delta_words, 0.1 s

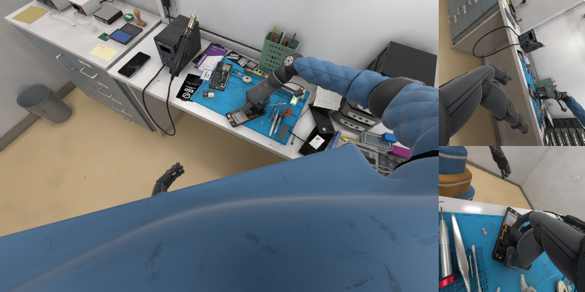R 145 612 435, -4 100 -1, -96 -4 -28, 15, tips 17 24 107, 26 69 108, 6 44 75, -13 40 67. L -124 583 135, 87 -8 48, 42 -37 -83, 96, tips 17 13 122, 29 -106 124, 6 -107 125, -18 -107 121. Head -15 66. Camera 1371, 0 91 40, 100 0 0

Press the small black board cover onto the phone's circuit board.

R right 1 down 4 tipaway 0 open 2t499499501i500501501m500500500r500500500 L right 0 E500500
